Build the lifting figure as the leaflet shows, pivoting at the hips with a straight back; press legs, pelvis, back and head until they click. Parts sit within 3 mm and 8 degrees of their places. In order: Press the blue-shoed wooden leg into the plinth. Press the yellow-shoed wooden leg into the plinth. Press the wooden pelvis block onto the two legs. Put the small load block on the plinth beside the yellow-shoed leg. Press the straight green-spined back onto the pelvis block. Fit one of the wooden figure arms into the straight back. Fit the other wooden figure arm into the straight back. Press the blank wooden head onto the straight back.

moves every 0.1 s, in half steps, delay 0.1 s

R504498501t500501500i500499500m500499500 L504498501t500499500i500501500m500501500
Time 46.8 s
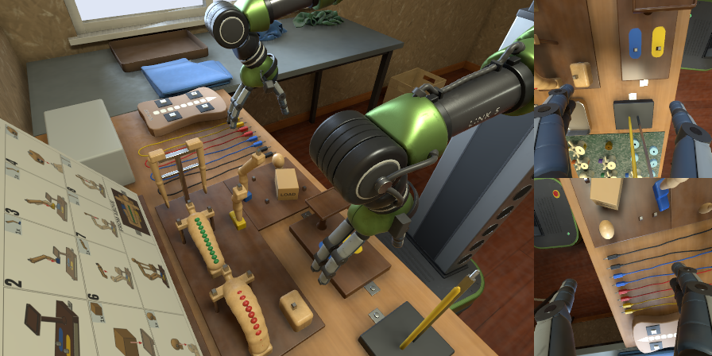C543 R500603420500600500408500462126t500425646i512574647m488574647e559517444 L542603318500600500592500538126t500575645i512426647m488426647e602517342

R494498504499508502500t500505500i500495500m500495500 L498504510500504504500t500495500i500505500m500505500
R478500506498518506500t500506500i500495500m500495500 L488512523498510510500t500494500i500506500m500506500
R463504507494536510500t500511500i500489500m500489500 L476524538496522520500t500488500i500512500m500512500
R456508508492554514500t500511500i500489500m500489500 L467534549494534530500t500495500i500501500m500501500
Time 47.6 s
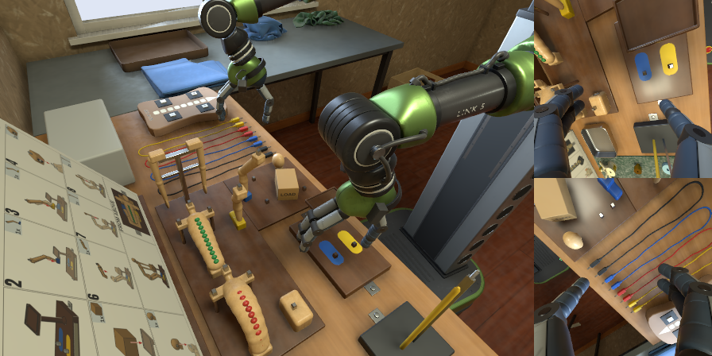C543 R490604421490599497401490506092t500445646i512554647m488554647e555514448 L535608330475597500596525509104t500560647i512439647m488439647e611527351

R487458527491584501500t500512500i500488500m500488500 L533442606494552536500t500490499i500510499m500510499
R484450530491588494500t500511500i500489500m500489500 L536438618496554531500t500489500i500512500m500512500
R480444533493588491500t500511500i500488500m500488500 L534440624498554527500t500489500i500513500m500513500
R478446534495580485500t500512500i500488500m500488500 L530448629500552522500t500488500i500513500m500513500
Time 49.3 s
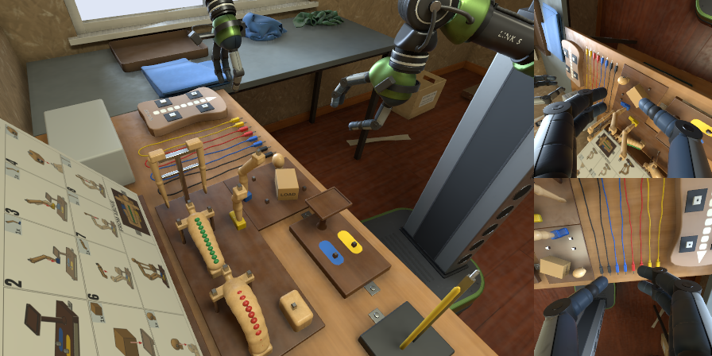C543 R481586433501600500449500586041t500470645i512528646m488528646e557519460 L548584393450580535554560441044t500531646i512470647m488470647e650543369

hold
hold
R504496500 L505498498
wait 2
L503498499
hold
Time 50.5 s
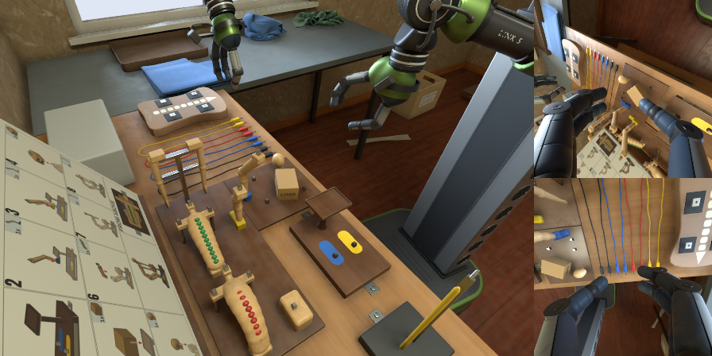C543 R479585432500600500449500586041t500470645i512528646m488528646e553519458 L545583392450579534554560440044t500531646i512470647m488470647e646543367

B538504501
B544504501
B547504502
B548504502
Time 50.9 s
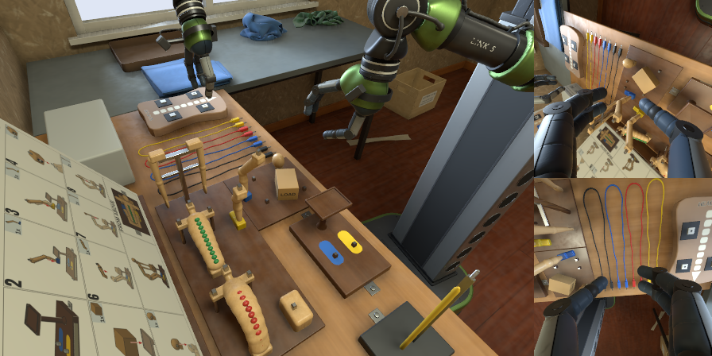C543 R461586421501600500449500586041t500470645i512528646m488528646e537519449 L527584381450580534555559441044t500531646i512470647m488470647e630543359

B546505501
B542504501
B536503501
B528503501
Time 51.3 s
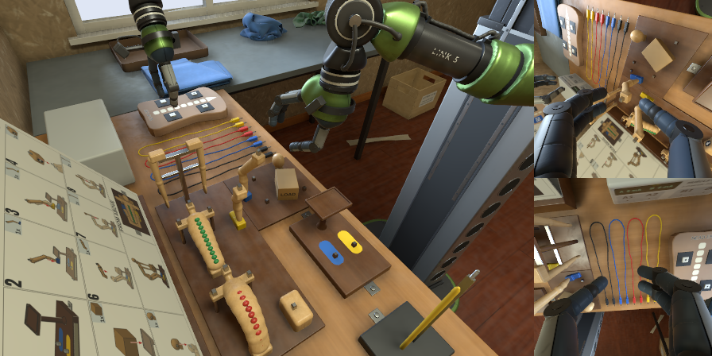C543 R444586412501600500448500586041t500470645i512528646m488528646e521520440 L511584372450580534555559441044t500531646i512470647m488470647e614543350

B519502501
B509501500
hold
hold
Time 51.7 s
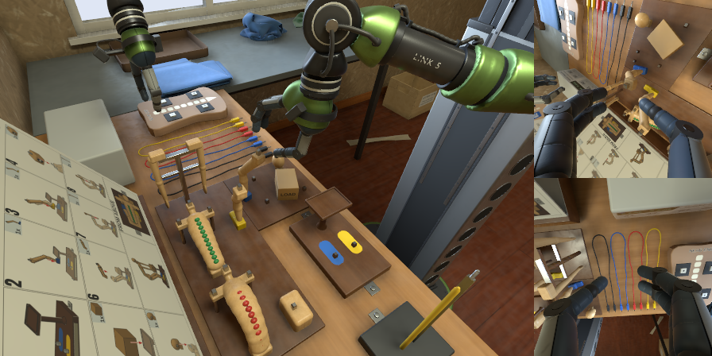C543 R439586409501600500448500586041t500470645i512528646m488528646e516520437 L506584369450580534555559441044t500531646i512470647m488470647e610543347

R506496500
hold
hold
hold
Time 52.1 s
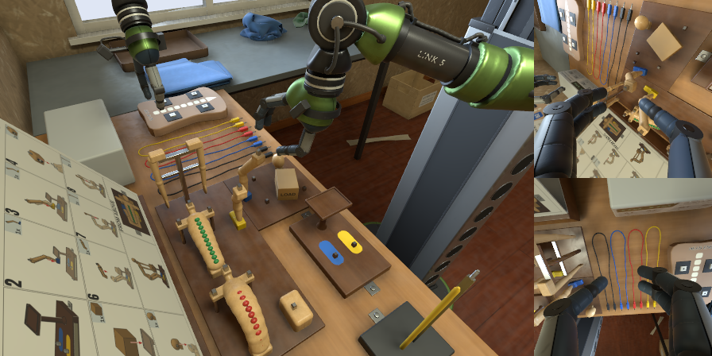C543 R440586409501600500448500586041t500470645i512528646m488528646e516519437 L507583370450580534555560441044t500531646i512470647m488470647e609543347

hold
hold
hold
hold
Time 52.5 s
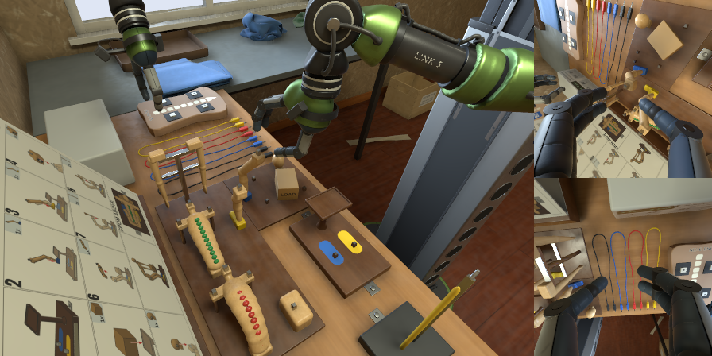C543 R440586409501600500448500586041t500470645i512528646m488528646e516520437 L507584370450580534555560441044t500531646i512470647m488470647e610543347

hold
hold
L498514499
L497532503
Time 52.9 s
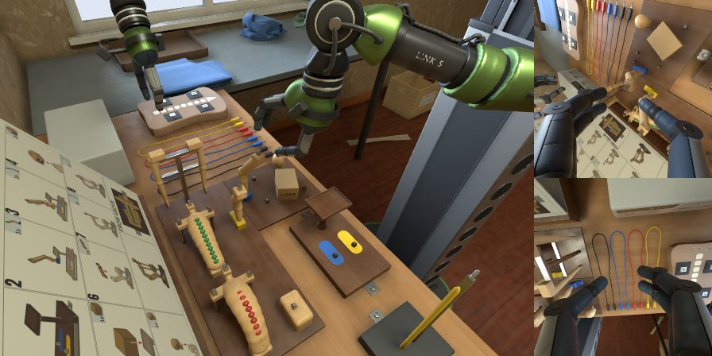C543 R440586409501600500448500586041t500470645i512528646m488528646e516519437 L507584370450580534555560441044t500531646i512470647m488470647e609543347

L494548504
L493556506
L490552509500502500500
L487542510
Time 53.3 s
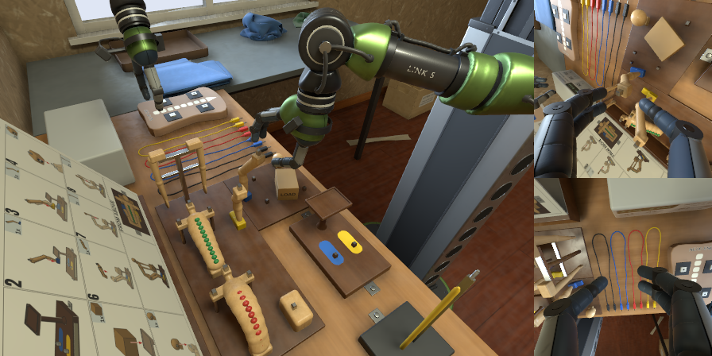C543 R440586409501600500448500586041t500470645i512528646m488528646e516519437 L505592371450580534555559441044t500531646i512470647m488470647e609543347

L491524507
hold
hold
hold
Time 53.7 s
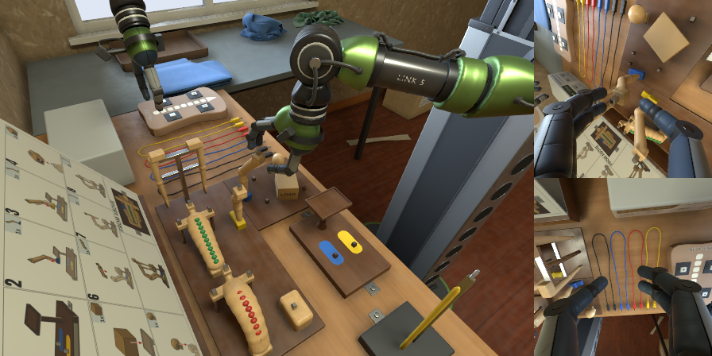C543 R440586409501600500448500586041t500470645i512528646m488528646e516519437 L504596372451580535554559441044t500531646i512470647m488470647e607543348

hold
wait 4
L496508505
L492518510
L488524512
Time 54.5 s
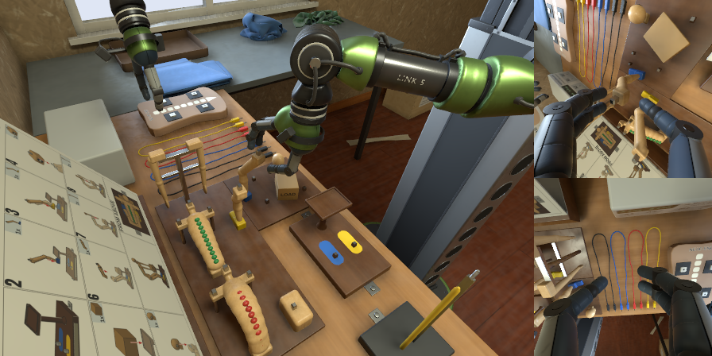C543 R440586409501600500448500586041t500470645i512528646m488528646e516519437 L503597372451580535554559441044t500531646i512470647m488470647e606542348

L486526512t500496500i500504500m500504500
L487522510t500492499i500506499m500506499
L491516507t500497500i500503500m500503500
L496510505t500495500i500505500m500505500
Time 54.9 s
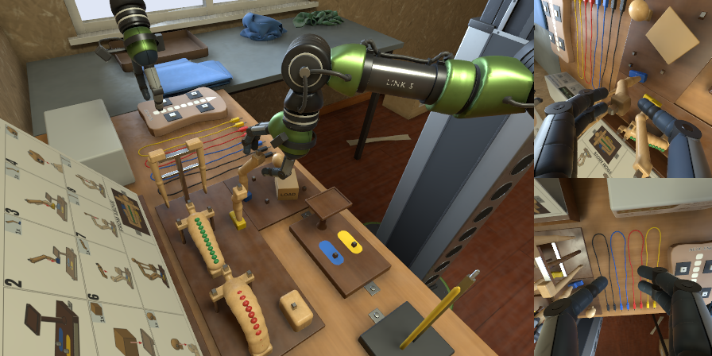C543 R440586409501600500448500586041t500470645i512528646m488528646e516519437 L500602374451580535554559441035t500526645i512474646m488474646e603542349

L499506502t500492500i500508500m500508500
Lt500496499i500503499m500503499
L500500500t500488496i500509497m500509497
L500500500t500496500i500506500m500506500
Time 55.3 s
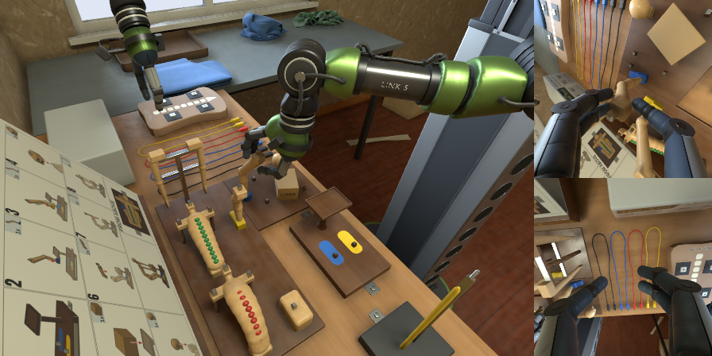C543 R440586409501600500448500586041t500470645i512528646m488528646e516519437 L500603375451580535554559441024t500520645i512479646m488479646e602542349

Lt500496501i500504501m500504501
Lt500493498i500505499m500505499
L504496500t500482490i500513494m500513494
L504492500t500480489i500516493m500515493
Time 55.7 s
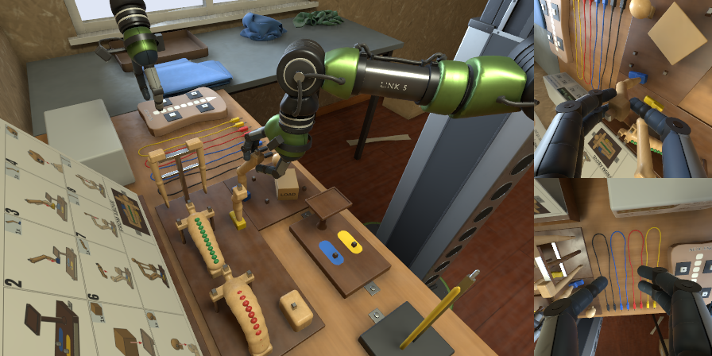C543 R440586409501600500448500586041t500470645i512528646m488528646e516519437 L499603375451580535554559441014t500515644i512484646m488484646e602542349

L504488500t500479489i500519492m500518492
L503482499t500480491
L503478499i500520492m500519493
L503476499t500479490m500519492
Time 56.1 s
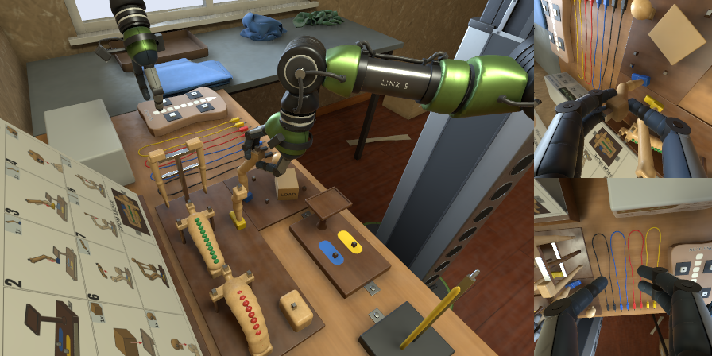C543 R440586409501600500448500586041t500470645i512528646m488528646e516519437 L500601375451580535554559441011t500513643i512484645m488485645e603542349

L503478499i500521491
L503482499t500478489m500519492
L503490499t500477488m500520491
Li500522490
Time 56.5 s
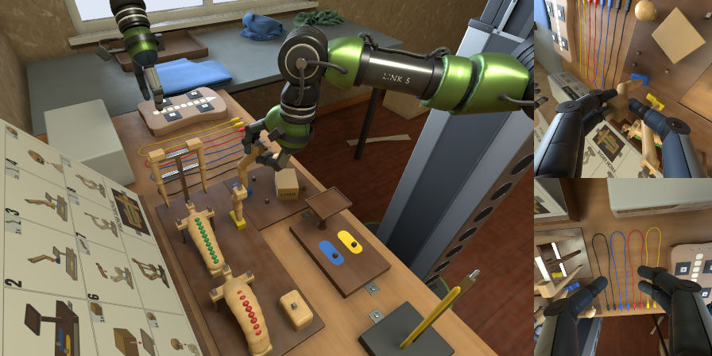C543 R440586409501600500448500586041t500470645i512528646m488528646e516519437 L500598375451580534554559441011t500513643i512484645m488485645e603542349

hold
hold
L508486490
L517476479502502501500
L531472461502504501500
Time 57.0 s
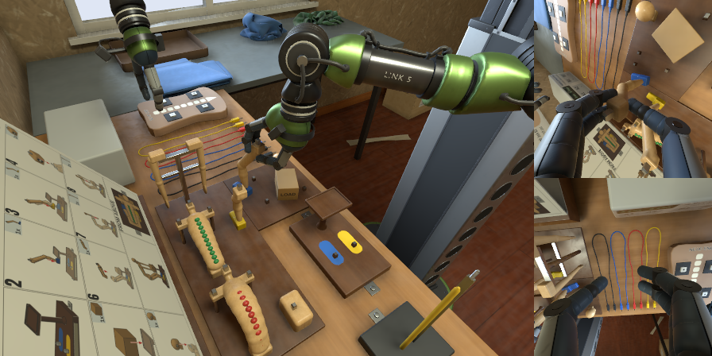C543 R440586409501600500448500586041t500470645i512528646m488528646e516519437 L500596374451580535554559441011t500513643i512484645m488485645e603542349

L546476446501508503500
L562480424501510503500
L575484408501510503500
L587486395499512502500
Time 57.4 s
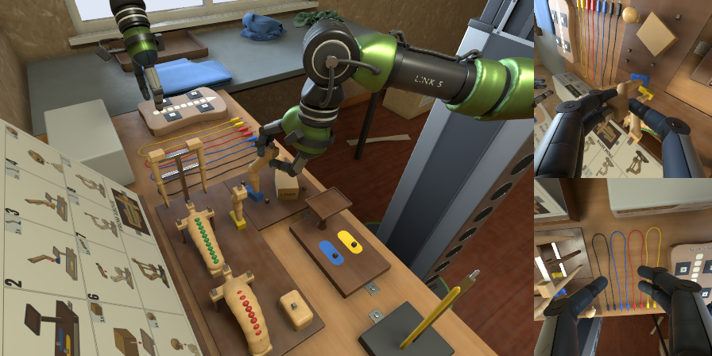C543 R440586409501600500448500586041t500470645i512528646m488528646e516519437 L510592362452579538550561438011t500513643i512485645m488485645e614544346

L591486390498512504500
L593488389497512503500
L596490393497512503500
L600496401497512503500
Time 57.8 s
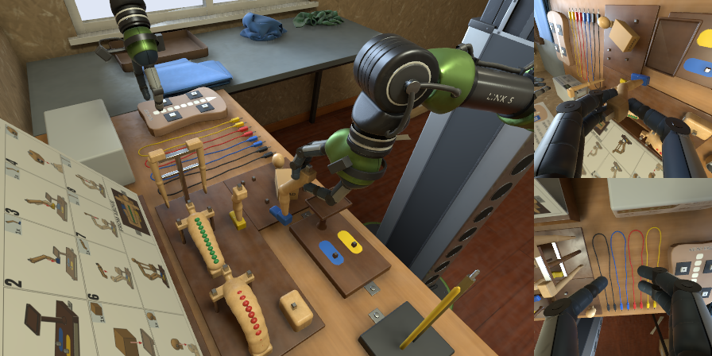C543 R440586409501600500448500586041t500470645i512528646m488528646e516519437 L526590343453578541544561434011t500513643i512485645m488485645e629543346

L601504414497514501500
L593516437502516501500
L581526462507516499500
L558534481508512497500
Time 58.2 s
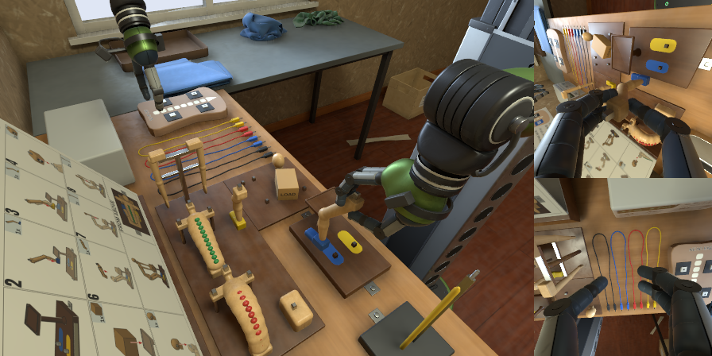C543 R440586409501600500448500586041t500470645i512528646m488528646e516519437 L542592331457577547538562431011t500513643i512485645m488485645e638542353

L537536494506508496500
L520526498
L511514500
hold
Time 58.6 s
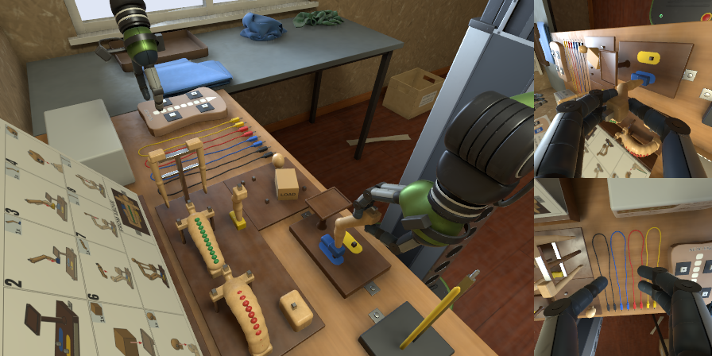C543 R440586409501600500448500586041t500470645i512528646m488528646e516519437 L547597330460577550536564432011t500513643i512485645m488485645e639542354

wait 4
Lt500478489m500521490
hold
hold
L500500500499502502500
L498500499499504502500
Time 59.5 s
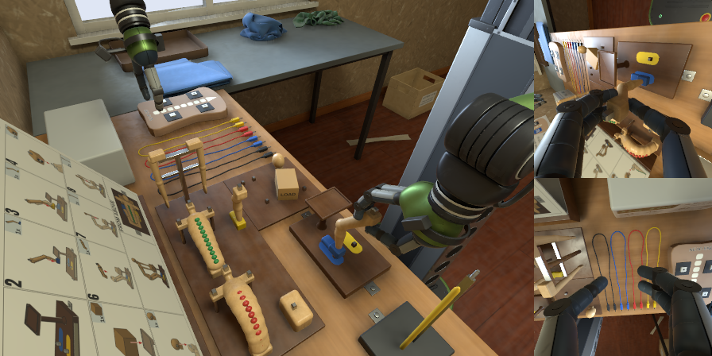C543 R440586409501600500448500586041t500470645i512528646m488528646e516519437 L547597330460577550536563432011t500513643i512485645m488485645e640542355

L498502499
L500502500
L502506501
L502508501
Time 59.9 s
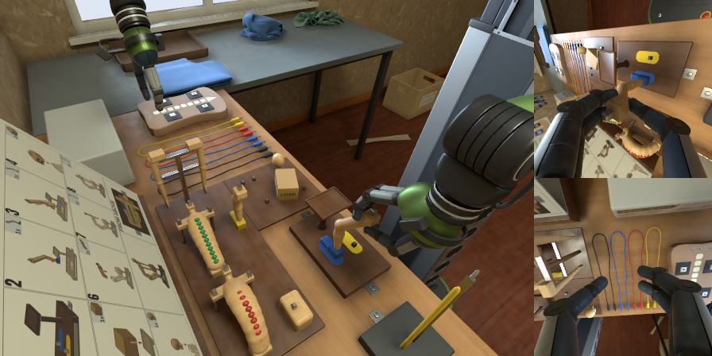C543 R440586409501600500448500586041t500470645i512528646m488528646e516519437 L546598330460577550535563431011t500513643i512485645m488485645e639542354

L502512501
L503512499
L504514502
L504518502
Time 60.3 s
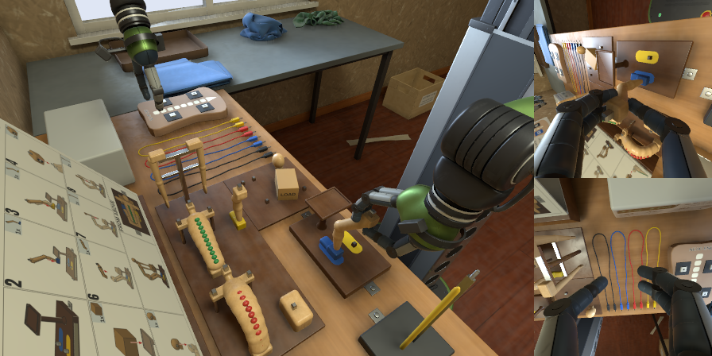C543 R440586409501600500448500586041t500470645i512528646m488528646e516519437 L546599330460576551534564431011t500512643i512484645m488485645e639542354

L501520503
L502498501t500478488i500521491m500521491
hold
hold
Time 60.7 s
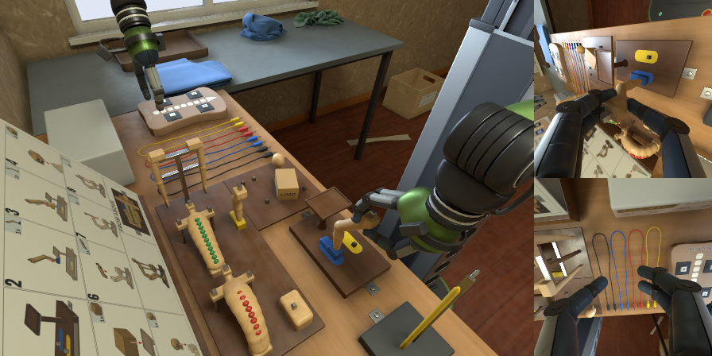C543 R440586409501600500448500586041t500470645i512528646m488528646e516519437 L547599329460576551534564431010t500511642i512484646m488484645e639542354

hold
hold
L504500502
L503498503
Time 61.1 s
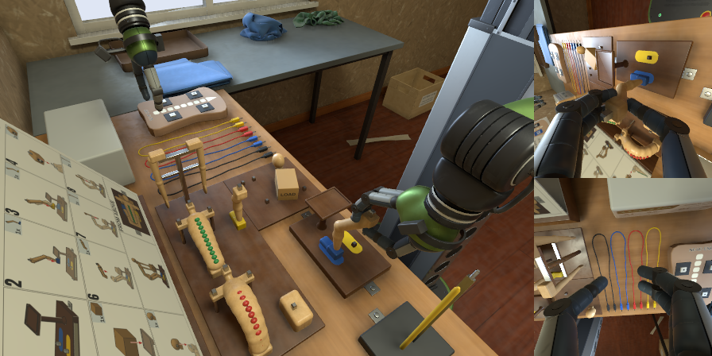C543 R440586409501600500448500586041t500470645i512528646m488528646e516519437 L546599330460577551535564431011t500511642i512484646m488484645e639542354

L501494503
hold
hold
hold
